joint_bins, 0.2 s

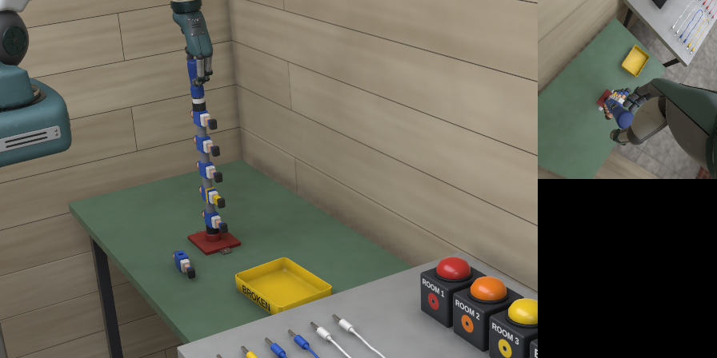R joints -26 35 98 47 124, 538 260 1123, 8 60 -80, -10 -79 -60, 50, tips 15 14 124, 22 79 125, 4 79 125. Torso joints 832. Base. Camera -279 -1469 1600, 46 81 -37, 85 -52 -8

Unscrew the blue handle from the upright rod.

122 126 131 127 215 134 128 128 128 128 128 128 128 128 128 128 128 128 128
